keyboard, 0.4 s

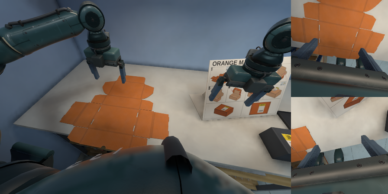R 301 291 253, 0 100 -1, 98 0 -20, 110. L -148 279 363, 0 100 0, 98 0 -22, 110. Base. Camera 508, 0 74 67, 100 0 0

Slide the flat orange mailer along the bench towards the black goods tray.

R> a72 f33 w34 x49 L> a31 f75 s23 q1 x10
